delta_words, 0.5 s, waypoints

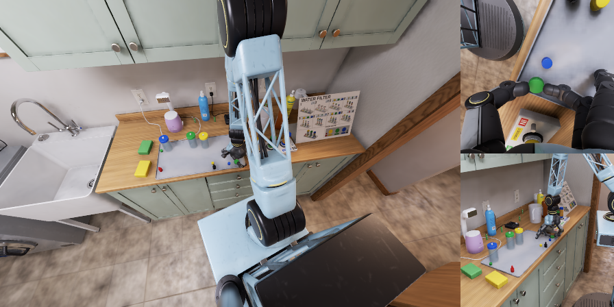R 38 815 524, 0 100 0, -55 0 83, 23, tips 0 -26 158, 30 111 167, 0 21 160, -30 111 167. Camera 1733, 0 81 58, 100 0 0

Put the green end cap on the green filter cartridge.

R right 24 up 55 away 11 cw 2 close 15t500507497i500484508m500490496r500484508
